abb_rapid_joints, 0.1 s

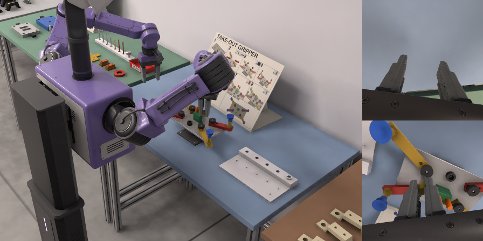R joints 138 33 44 111 -35 -77 43, 459 -149 1003, 1 -1 -100, -55 83 -1, 13. L joints 123 50 53 104 82 89 -91, 504 242 971, 0 0 -100, -94 34 0, 52. Torso joints 746. Base. Camera -562 -1171 1938, 55 62 -56, 75 -66 1
T_ROB_R: MoveAbsJ [138.0,32.7,43.8,111.2,-34.8,-77.3,42.7], vmax, fine, tool0;
T_ROB_R: g_MoveTo 13.5;
T_ROB_L: MoveAbsJ [122.6,49.6,52.8,103.7,81.5,89.1,-91.1], vmax, fine, tool0;
T_ROB_L: g_MoveTo 52.1;
Set_torso [746.5];
Set_base [0.0,0.0,0.0];

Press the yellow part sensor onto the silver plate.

T_ROB_R: MoveAbsJ [135.7,24.9,47.6,110.1,-33.5,-73.7,47.4], vmax, fine, tool0;
T_ROB_R: g_MoveTo 0.0;
T_ROB_L: MoveAbsJ [122.6,49.5,52.8,103.6,81.6,89.1,-91.1], vmax, fine, tool0;
Set_base [0.2,0.1,0.0];
